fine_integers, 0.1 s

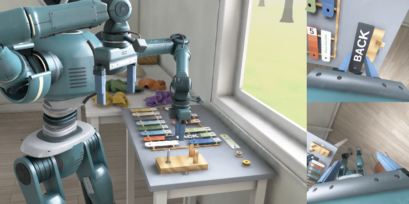R 377 -179 412, 0 0 -100, 0 -100 0, 110. L 339 267 116, 1 0 -100, 70 -71 0, 39. Base. Camera 869 -810 668, -49 81 -33, 85 53 3
37657,-17886,41202,31414,0,12,11000,33923,26741,11626,-29077,-11876,-119,3901,0,0,0

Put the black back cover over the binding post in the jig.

37649,-17887,41205,31423,0,7,11000,35490,23329,11286,-29124,-11904,-122,3287,-15,-1,3
